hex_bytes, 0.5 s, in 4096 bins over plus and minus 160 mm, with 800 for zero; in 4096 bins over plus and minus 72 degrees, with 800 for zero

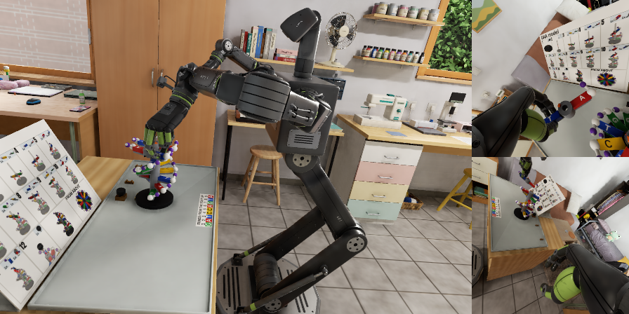R -109 239 1385, 0 100 0, -67 1 -74, 32, tips 15 23 124, 24 70 126, 6 70 125, -10 40 66, -21 39 60. L -174 310 751, 0 100 0, 55 0 84, 11, tips 15 -35 123, 23 -62 124, 5 -61 124, -10 -43 56, -22 -42 51. Base. Camera 547, 4 37 93, 99 -11 0

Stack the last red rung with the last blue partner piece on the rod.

7ED7F4808800800800AAE800800800800800800800800800800800800800800800AD2CB66127F77FA3EEFFF800800800800800800800800800800800800800800800800800800
